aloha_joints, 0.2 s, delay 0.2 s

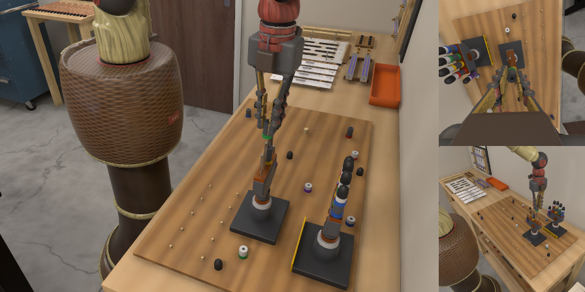R joints 21 17 28 84 0 51 74, 597 -211 321, 0 0 -100, -100 8 0, 17. Torso joints 416. Base. Camera 783 -794 693, -37 72 -58, 89 46 0
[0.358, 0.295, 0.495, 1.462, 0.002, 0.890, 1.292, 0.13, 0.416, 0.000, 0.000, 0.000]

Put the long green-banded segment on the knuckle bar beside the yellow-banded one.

[0.359, 0.306, 0.509, 1.467, 0.002, 0.859, 1.291, 0.11, 0.416, 0.000, 0.000, 0.000]
